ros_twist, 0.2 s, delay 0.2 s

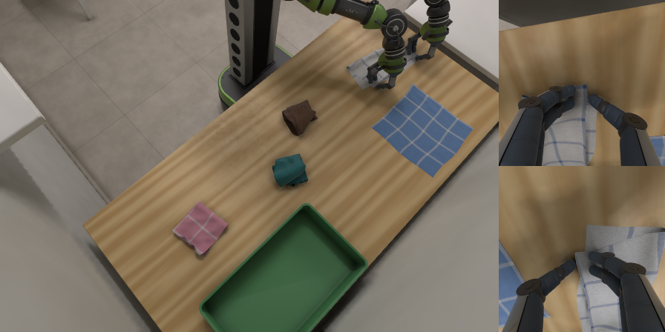R 528 -26 797, -3 0 -100, -98 20 3, 18, tips 0 -18 145, 12 17 146, -12 17 146. L 560 182 797, -3 1 -100, 96 -28 -3, 18, tips 0 18 145, 12 -17 146, -12 -17 147. Base. Camera 640 -835 1750, -22 24 -94, 72 69 1

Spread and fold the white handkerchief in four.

right_twist: {linear: {x: -0.007, y: 0.005, z: 0.001}, angular: {x: 0.04, y: 0.00, z: 0.00}}
right_gripper: {position: 0.007}
right_thumb: {thumb_x: 0.000, thumb_y: 0.011, thumb_z: 0.002}
right_index: {index_x: 0.000, index_y: -0.010, index_z: 0.000}
right_middle: {middle_x: 0.000, middle_y: -0.015, middle_z: 0.001}
left_twist: {linear: {x: -0.008, y: 0.004, z: -0.002}, angular: {x: 0.05, y: -0.04, z: 0.00}}
left_gripper: {position: 0.006}
left_thumb: {thumb_x: 0.000, thumb_y: -0.012, thumb_z: -0.003}
left_index: {index_x: 0.000, index_y: 0.017, index_z: 0.000}
left_middle: {middle_x: 0.000, middle_y: 0.016, middle_z: 0.000}
cmd_vel: {linear: {x: 0.001, y: -0.001}, angular: {z: 0.00}}
